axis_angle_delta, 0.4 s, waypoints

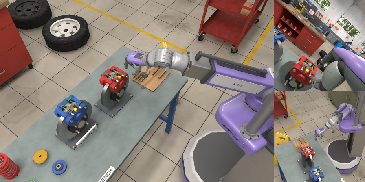R 450 529 373, 25 10 -96, 89 38 27, 13, tips 15 25 122, 16 70 123, 7 36 86, -9 31 78, -18 32 70. Base. Camera -232 889 1214, 52 -31 -79, -51 -86 0

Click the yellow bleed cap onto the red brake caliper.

position: -3.5 -1.4 2.4; rotation: 0.41 -0.91 0.00 6.5; gripper: 1.3; thumb: 0.0 0.1 0.0; index: -0.1 0.0 0.0; middle: 0.0 0.0 0.0; ring: 0.0 0.0 0.0; little: 0.0 0.0 0.1
